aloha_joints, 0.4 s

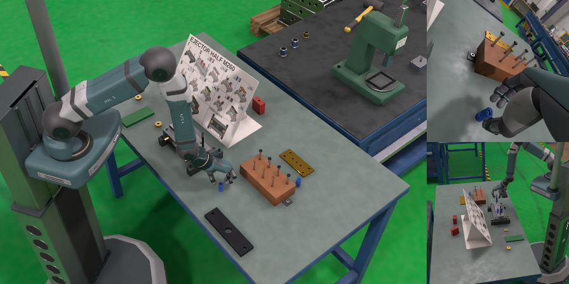R joints -27 54 122 -33 0, 474 229 56, 0 0 -100, 89 46 0, 28, tips 15 25 124, 24 68 125, 6 68 125. Torso joints 782. Base. Camera 809 -815 1411, -23 65 -72, 95 32 -1
[-0.474, 0.942, 2.127, -0.571, -0.002, 0.29, 0.015, 0.025, 0.124, 0.024, 0.068, 0.125, 0.006, 0.068, 0.125, 0.782, 0.000, 0.000, 0.000]

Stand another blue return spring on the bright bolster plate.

[-0.474, 0.978, 2.106, -0.586, -0.002, 0.26, 0.015, 0.029, 0.125, 0.024, 0.067, 0.125, 0.006, 0.066, 0.125, 0.782, 0.000, 0.000, 0.000]
